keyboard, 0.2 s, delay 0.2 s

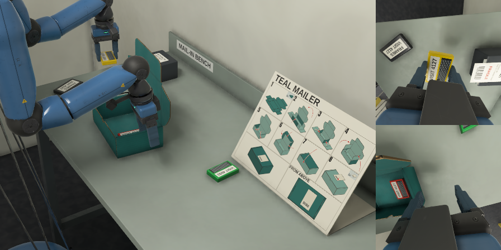R -105 933 1397, 13 99 6, 41 0 -91, 80. L -293 942 1937, 1 100 1, 95 -1 31, 54. Base. Camera 1055, 1 54 84, 100 -1 0

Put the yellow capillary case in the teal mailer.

L> d4 r2 s31 e8 x10
